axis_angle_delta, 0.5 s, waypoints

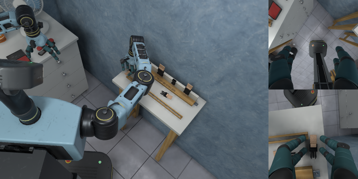R 567 -298 23, -17 16 -97, 71 70 -1, 35, tips 19 -26 131, 19 25 131, -19 25 131, -19 -25 130. L 444 117 268, 0 0 -100, 0 -100 0, 112, tips 19 66 131, 19 -66 131, -19 -66 131, -19 66 131. Base. Camera -208 -321 1043, 53 -2 -85, 5 -100 5

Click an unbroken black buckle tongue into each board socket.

right position: 0.0 0.0 -0.5; rotation: -0.29 -0.93 -0.21 0.2; gripper: 3.6; thumb: 0.0 0.1 0.0; index: 0.0 0.0 0.0; middle: 0.0 0.0 0.0; ring: 0.0 0.0 0.0
left position: 0.0 0.0 0.0
base: 0.0 0.0 0.0
